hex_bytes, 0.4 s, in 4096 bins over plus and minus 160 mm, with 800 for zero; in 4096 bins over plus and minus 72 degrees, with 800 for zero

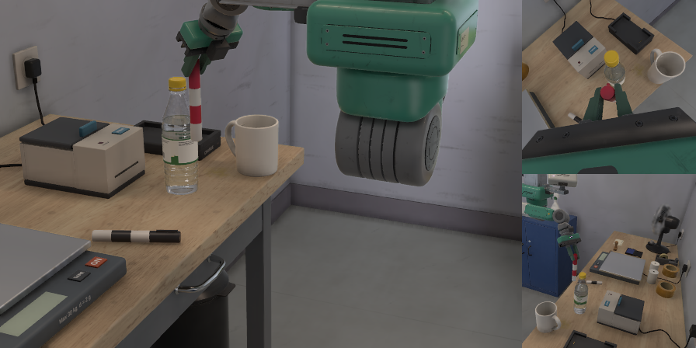R -133 432 1643, -37 78 51, 81 0 59, 21. Camera 723, 0 37 93, 100 1 0

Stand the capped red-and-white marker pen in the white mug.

918C838FC725806916FF4
